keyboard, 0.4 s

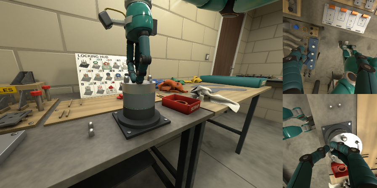R -7 20 249, 0 100 0, -38 0 93, 0, tips 0 -9 146, 12 8 146, -12 10 146. L -460 -244 -172, 0 100 0, 77 0 64, 126, tips 0 75 145, 12 -74 147, -12 -74 147. Base. Head -40 15. Camera 1019, 0 26 97, 100 0 0

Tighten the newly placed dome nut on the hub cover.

R> a2 e49 x1
